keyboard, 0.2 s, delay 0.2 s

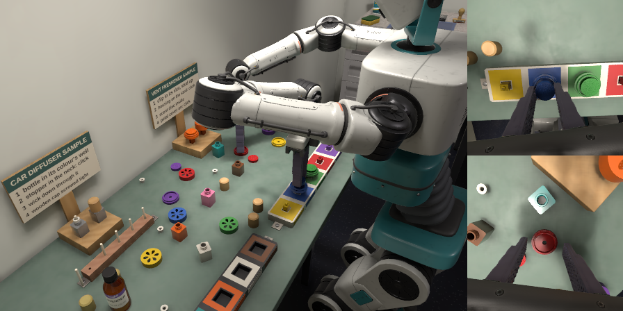R -8 701 1063, 0 100 0, 4 0 100, 64. L 154 664 820, 0 100 0, 44 0 90, 33. Base. Camera 1538, -3 58 82, 100 5 0

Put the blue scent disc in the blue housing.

R> f12 s1 L> f5 x6
